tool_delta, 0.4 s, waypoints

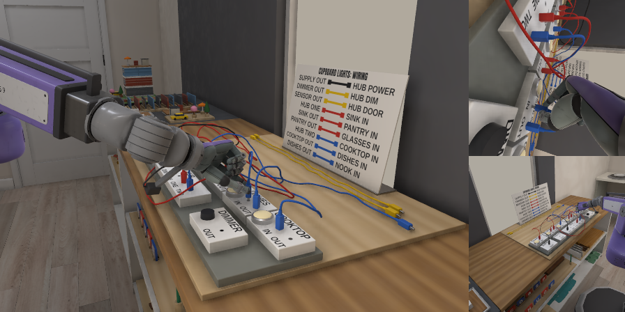R 19 289 708, 79 61 -6, 13 -6 99, 0, tips 15 39 122, 16 61 122, 7 33 71, -8 29 65, -17 31 57. Base. Camera 1212, 0 30 95, 100 1 0

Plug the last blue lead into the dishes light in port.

R503500502501512499500t502512495i502488497m500500500r500500498l501501501 B501500500
